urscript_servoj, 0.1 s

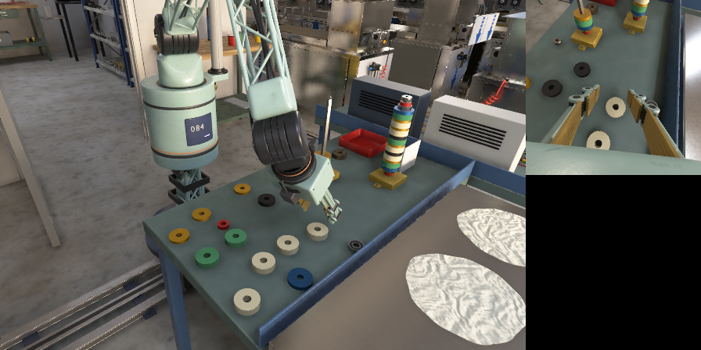R joints 18 57 89 36 59 36, 820 -76 71, -12 57 -81, 98 18 -1, 71. Torso joints 162. Camera 1252 -669 609, -63 58 -52, 67 74 2
servoj([0.3131, 0.9915, 1.5478, 0.6280, 1.0371, 0.6320])
rq_move(153)
set_torso([0.162])

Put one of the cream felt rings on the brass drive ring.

servoj([0.3232, 1.0078, 1.5140, 0.6260, 1.0388, 0.6337])
